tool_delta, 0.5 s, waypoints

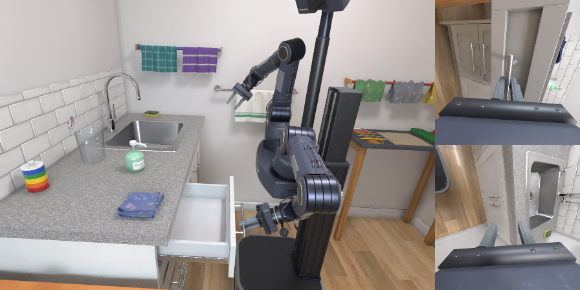R 97 336 1404, -58 82 3, -82 -58 3, 45. L 121 655 754, -91 42 4, -42 -91 2, 12. Base. Camera 1451, 1 39 92, 100 -3 0

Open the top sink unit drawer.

R500500500500500500500 L501482461501501500489 B500500500
